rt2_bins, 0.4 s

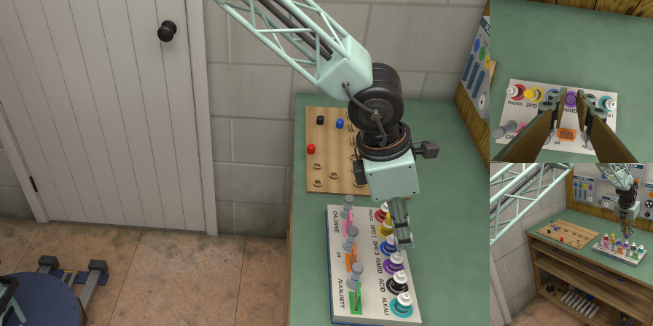R 1135 -33 130, 34 1 -94, 1 -100 -1, 22. Camera 887 -667 821, -9 76 -64, 99 11 0

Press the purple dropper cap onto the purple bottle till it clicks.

0 128 125 125 128 128 128 255
